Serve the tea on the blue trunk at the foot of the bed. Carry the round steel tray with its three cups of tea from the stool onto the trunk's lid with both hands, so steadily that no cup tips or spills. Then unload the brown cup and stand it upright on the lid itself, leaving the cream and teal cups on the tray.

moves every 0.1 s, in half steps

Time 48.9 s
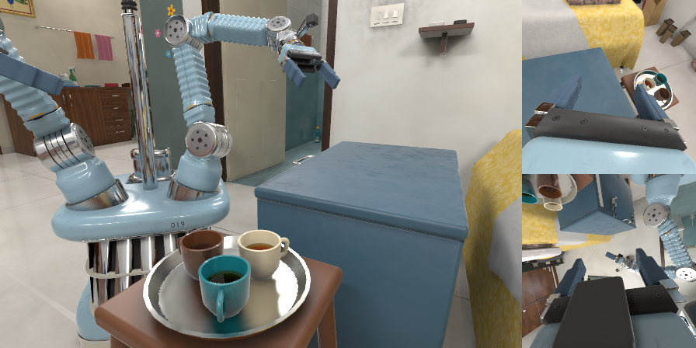C516 R414503377578544544450502586094e339465425 L535501430538557427412496452094e439463503

R499496501 L499498501
R503500500497498500500 L499500496
R506506497493498501500 L498506489501502501500
R510514493489494502500 L496514477503506506500
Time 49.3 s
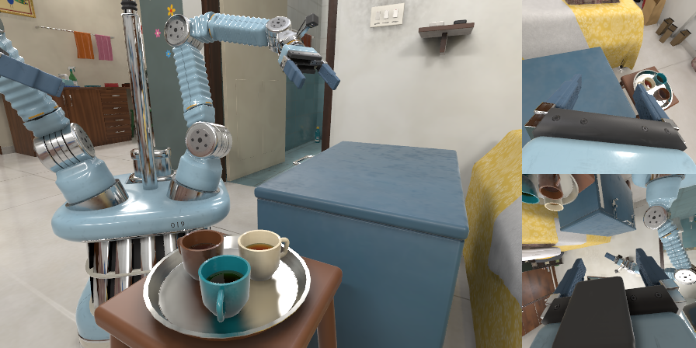C516 R414504377577546544449505586094e339465425 L535502429537558427412496452094e439463503

R515522489481492503500 L495524464504510510500
R521532484476488503500 L493532450505514512500
R527540479469486504500 L491540439506516513500
R530544476466484507500 L487544431508516515500
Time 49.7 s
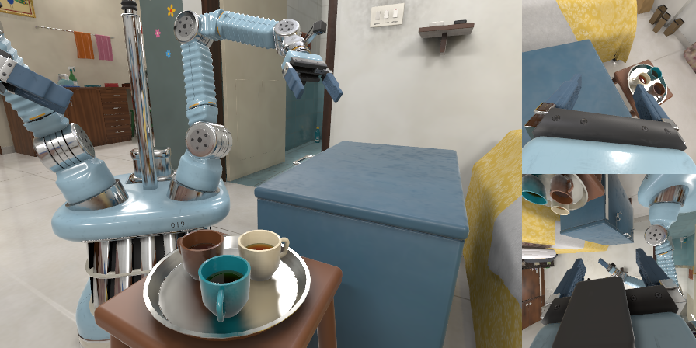C516 R419511373572555541441517579094e342466421 L533509418525563427409490460094e448461500

R531546478463484507493 L487546428509518516493
R531546478464484505500 L487546428509518516500
R530546476464484505484 L488544430508518515484
R530546473464484505500 L487544428508518515500
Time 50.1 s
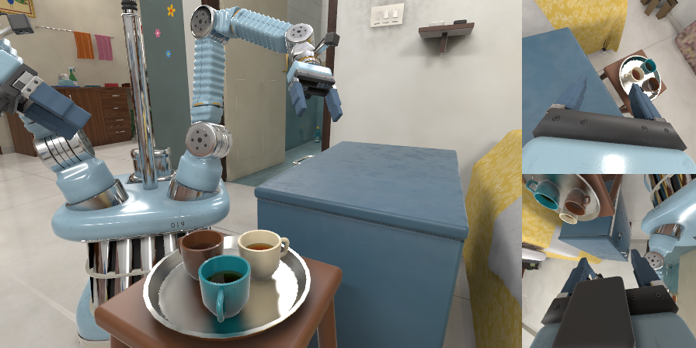C516 R425521368566567535432532566077e346467416 L531519404509570429406482471077e462459494

R528546475463484507490 L487544428506518516490
R528546475463484507500 L485546430508518517500
R530546476463484507490 L485548430508518517490
R528546475466486507500 L487546431508518515500
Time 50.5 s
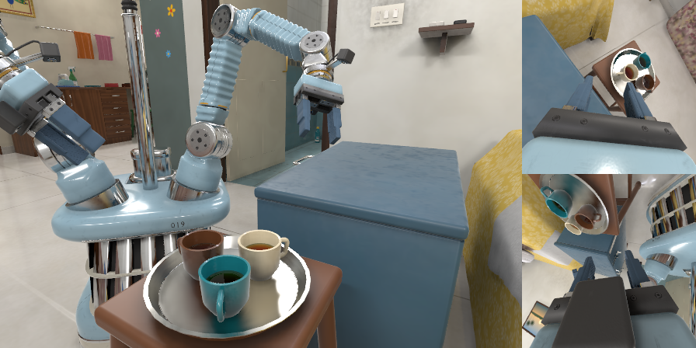C516 R431530363560577524424544549057e350468413 L528529390492574433406473481057e479460486

R530546473464484505489 L487548431508518515489
R528546475464484505500 L488546433508518515500
R528546475464484505490 L487548431508518515490
R527546476464486505500 L485548433508518515500
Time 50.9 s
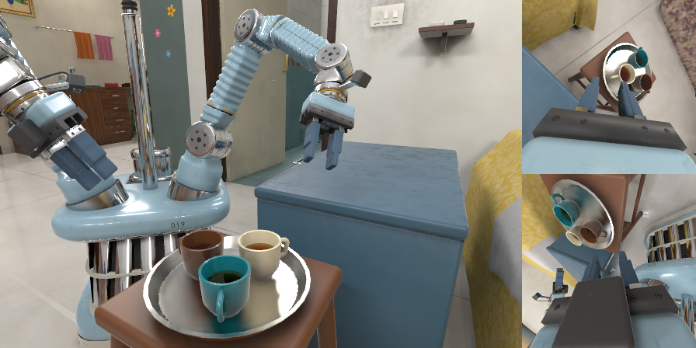C516 R437540358555583512418550529036e354469410 L526539376477576439407464491036e496466476

R527546476464486505490 L485548435508516515490
R528546477464484505500 L484550437509516516500
R527546476464484505495 L485550438508516515495
R522542480467486505500 L484548447506516513500
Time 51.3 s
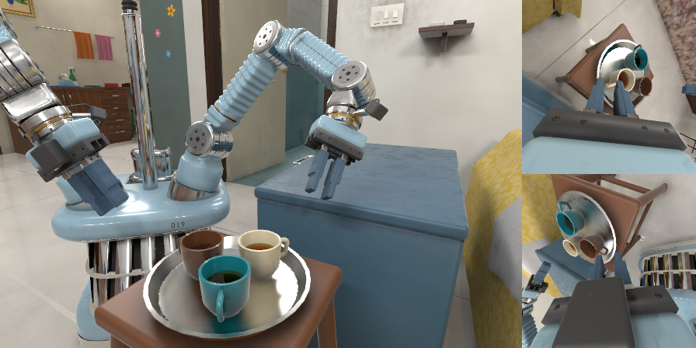C516 R442549353551586497415551508021e359470408 L524549364462576447411455499021e510476464

R518536484471488504500 L485544457505514512500
R513528491479492503500 L488536468504510510500
R509522495 L491528478
R504514499 L492518488
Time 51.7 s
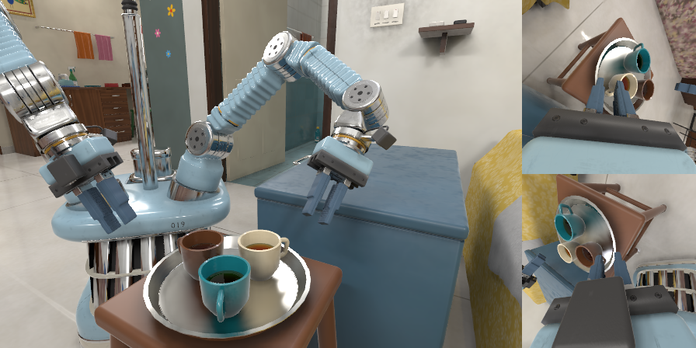C516 R445555351550586489413550497021e362471407 L521557358455575452414450503021e517484455

R500506500500500500500
hold
hold
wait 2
R497496500 L499494501
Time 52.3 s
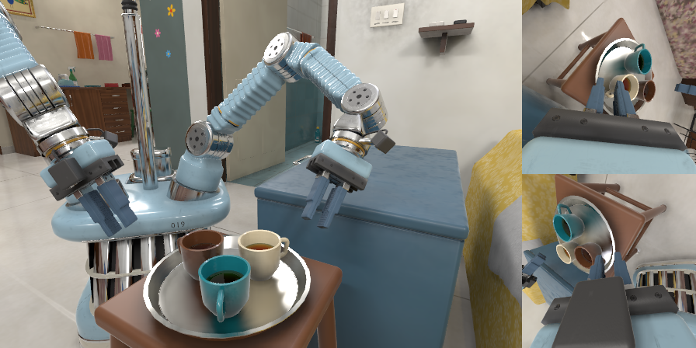C516 R445556351550586489413550497021e363471407 L521558358455575451414450503021e517485454

R497494500 L499492501
hold
hold
hold
R504508502 L499506499
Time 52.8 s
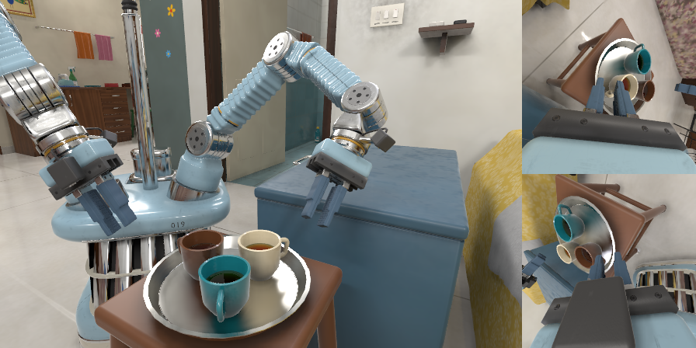C516 R445556351550586489413550497021e362471407 L521557358455575451414450503021e517484455

R508520500 L496518493
R517542501 L495538486
R523556498 L493550480e520532477
R530568500 L490562477e523538474
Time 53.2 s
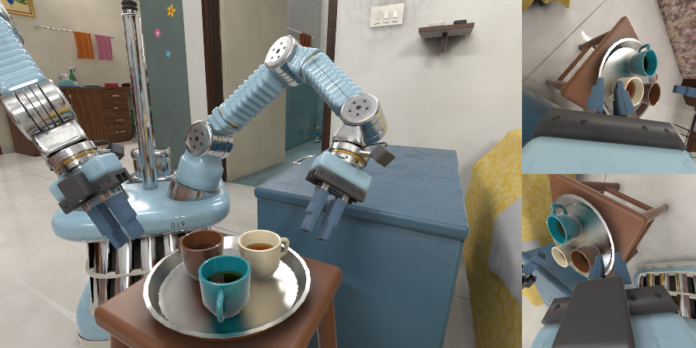C516 R448563351550586490413550497021e366474403 L521564355455575452414450503021e519488452

R531570499 L487564477
R528560499 L483554481
R526548499 L479542486
R520532498 L481528490
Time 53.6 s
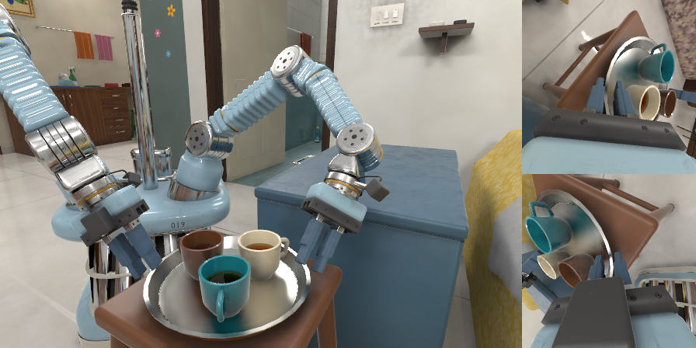C516 R454576350550586490413550497021e373479397 L518575351455575451414450503021e522494447

R516524499 L483520493
L490510498
R501502501
hold
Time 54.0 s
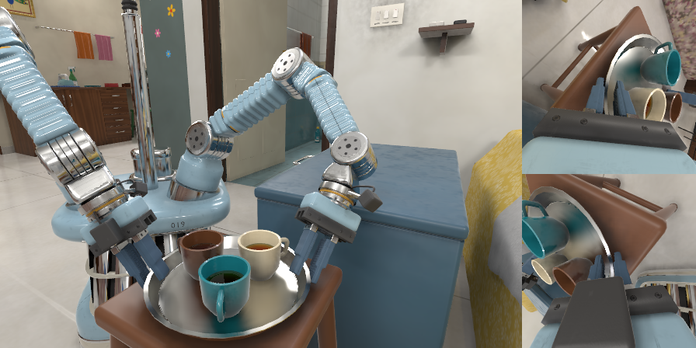C516 R456579350550586489413550497021e375481396 L516578350455575451414450503021e522495446

R499498501500500500479 L499498501500500500479
R500496500
hold
hold
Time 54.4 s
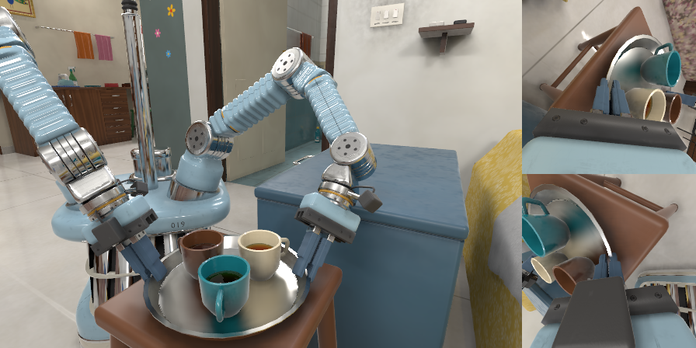C516 R457579351550586490413550495006e375481396 L516578350455575451414449501007e522495446

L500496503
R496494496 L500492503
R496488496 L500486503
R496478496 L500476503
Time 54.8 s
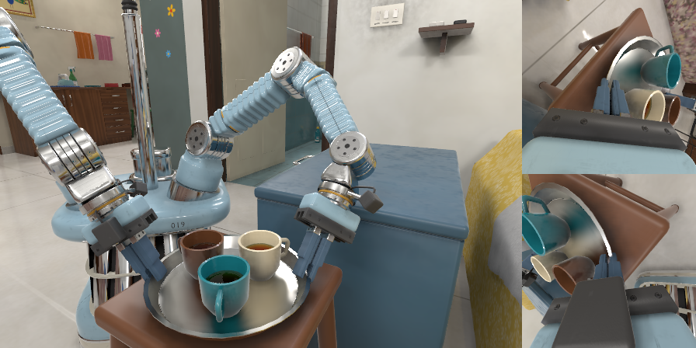C516 R457579351551586490414550495006e374481396 L516578350456575451414449499007e521494446

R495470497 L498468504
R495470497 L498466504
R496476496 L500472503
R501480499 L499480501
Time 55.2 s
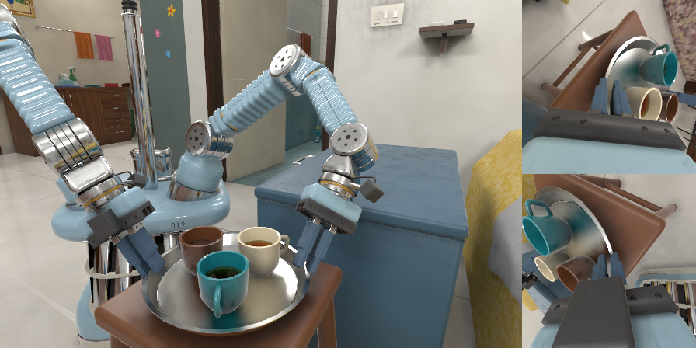C516 R456575350549586490413549497013e374479397 L516574350456575451413450502013e520492447

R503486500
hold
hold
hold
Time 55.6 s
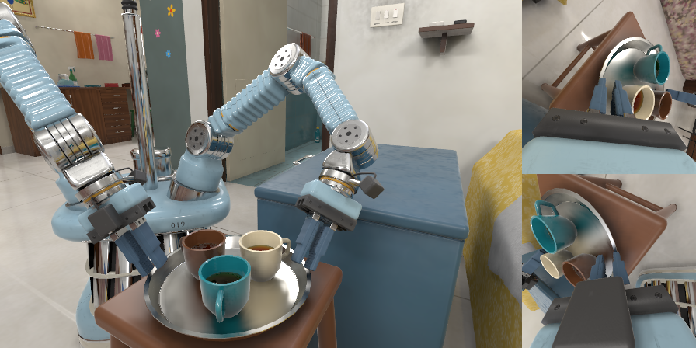C516 R456574350550586489413550497017e374479398 L516573350455575451414450503014e520492447

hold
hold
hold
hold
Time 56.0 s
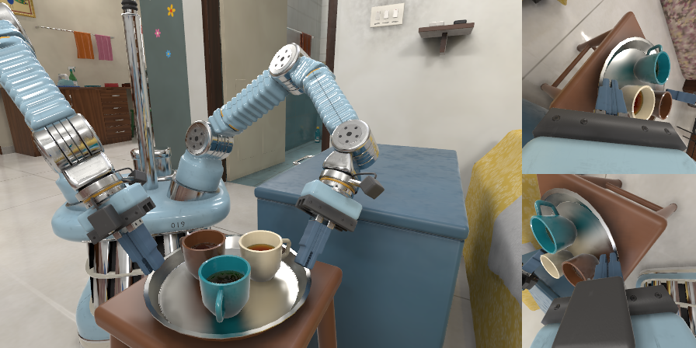C516 R456574350550586490413550497000e374479398 L516573350455575451414450503000e520492447

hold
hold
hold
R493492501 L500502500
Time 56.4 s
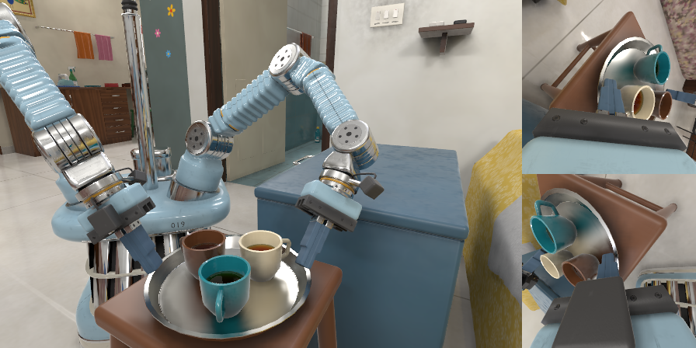C516 R456574350550586490413550497000e374479398 L516573350455575451414450503000e520492447

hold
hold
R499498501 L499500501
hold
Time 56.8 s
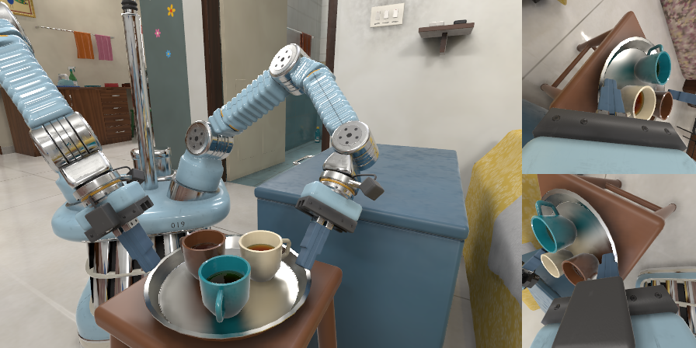C516 R455573350550586490413550497000e373478398 L516574350455575451414450503000e521493447

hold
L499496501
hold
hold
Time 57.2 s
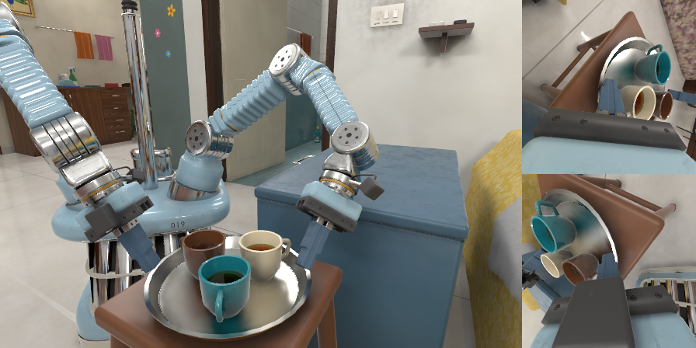C516 R455573350550586490413550497000e373479398 L516573350455575451414450503000e521492447

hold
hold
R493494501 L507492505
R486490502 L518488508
